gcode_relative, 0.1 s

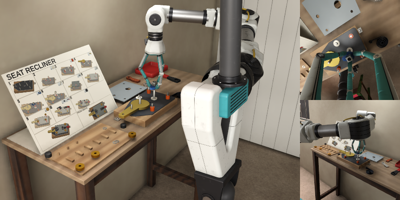R 478 -348 101, 0 0 -100, -85 -52 0, 26, tips 0 -20 199, 15 10 198, -18 10 199. Base. Camera -307 791 708, 52 -73 -44, -81 -58 1

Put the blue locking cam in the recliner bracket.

G91 G1 X0.4 Y-0.3 Z-4.3 A0.0 B0.0 C0.0 S11.8
